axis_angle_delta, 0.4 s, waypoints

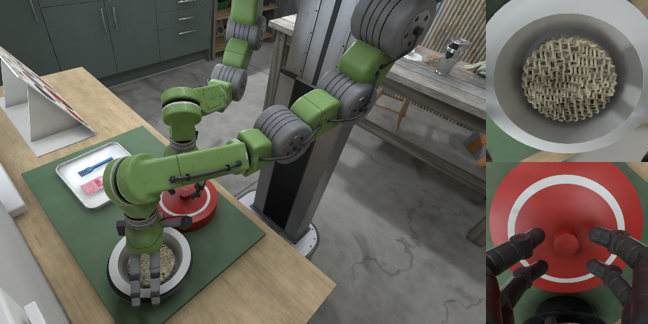R 420 -32 86, 0 0 -100, -57 82 0, 40, tips 19 -28 147, 18 28 146, -18 28 147, -18 -28 147. L 595 79 74, 0 0 -100, 60 80 0, 126, tips 18 101 127, 18 -102 129, -18 -102 129, -18 102 129. Base. Camera 732 413 691, -57 -47 -68, -70 70 11

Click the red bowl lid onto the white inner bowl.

right position: 0.0 -0.1 -2.2; rotation: -0.63 -0.78 0.00 0.2; gripper: 4.0; thumb: 0.0 0.0 0.0; index: 0.0 0.0 0.0; middle: 0.0 0.0 0.0; ring: 0.0 0.0 0.0
left position: -0.1 0.0 0.0; rotation: -0.48 0.34 -0.81 0.7; index: 0.0 0.0 0.0; middle: 0.0 0.0 0.0; ring: 0.0 0.0 0.0
base: 0.0 0.0 0.0
